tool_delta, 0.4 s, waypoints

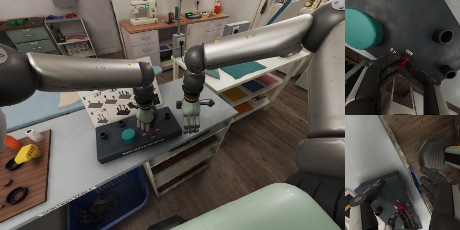R 73 486 407, 0 100 0, 12 0 -99, 77, tips 0 -48 144, 23 46 146, 0 47 146, -23 46 146. L -108 523 404, -1 100 0, 49 0 87, 13, tips 0 15 144, 23 -13 146, 0 -16 145, -23 -13 145. Base. Camera 1475, 0 73 68, 100 0 0

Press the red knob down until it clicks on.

R491502499500500500499t500499500i500500500m500500500r500500500 L501500489500500498552t500530501i500470501m500472502r500469502
